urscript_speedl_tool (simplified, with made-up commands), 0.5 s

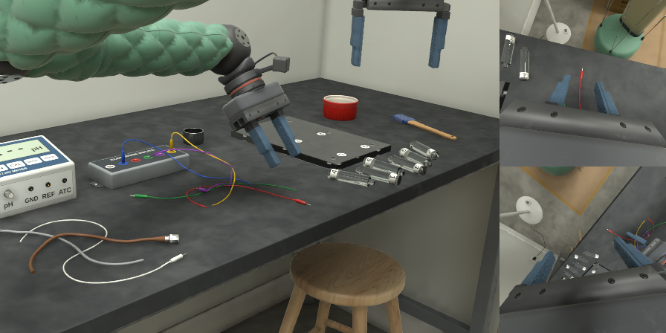R 228 173 993, 0 100 0, -100 0 -8, 110. L 72 361 1076, 51 79 -34, -67 12 -73, 46. Camera 444, 1 34 94, 100 -4 0

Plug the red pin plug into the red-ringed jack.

right: speedl(in_tool([0.000, 0.000, 0.000, 0.00, 0.00, 0.00]), a=5)
right: rq_move(0)
left: speedl(in_tool([0.013, -0.009, 0.067, -0.12, 0.31, -0.17]), a=5)
left: rq_move(149)
